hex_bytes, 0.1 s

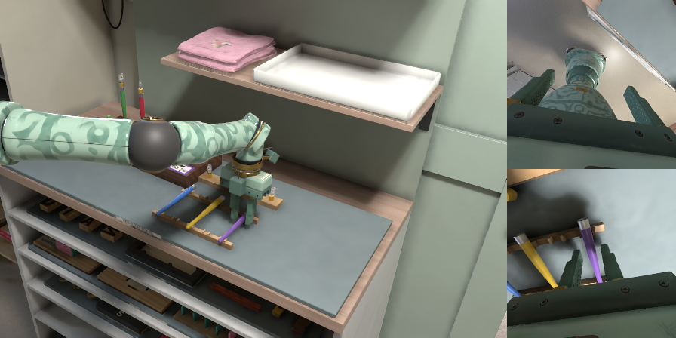R 5 706 947, -5 100 -8, 86 0 -51, 30. L -672 396 1066, 0 100 0, 99 0 -11, 110. Base. Camera 1609, 2 52 85, 100 -5 0

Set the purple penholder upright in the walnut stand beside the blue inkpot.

82580181F800800800BA5800800800800800800000800800800
